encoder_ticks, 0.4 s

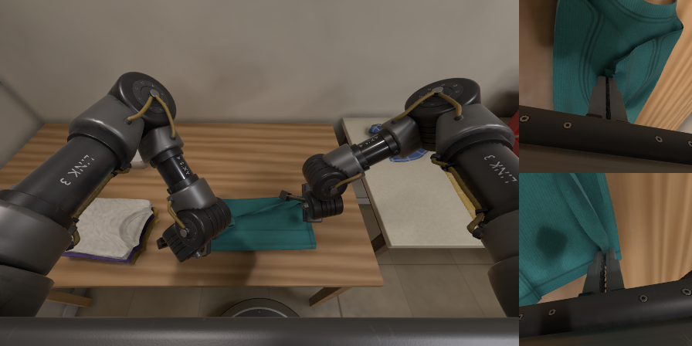R joints 88 15 -127 118 -63 -48 -78, 484 -152 26, 50 0 -87, 87 0 50, 4. L joints 90 -3 -141 133 -74 -53 142, 387 156 26, 46 0 -89, 89 1 46, 2. Torso joints 729. Base. Head 0 52. Camera 125 0 648, 61 0 -79, 0 -100 0
3044,2213,605,3386,1331,1501,1157,4,3068,2009,442,3562,1210,1444,3665,2,729,0,0,2048,2048,2640

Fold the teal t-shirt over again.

3045,2210,605,3392,1324,1499,1169,0,3065,1980,427,3582,1185,1439,3730,4,729,0,0,2048,2047,2640
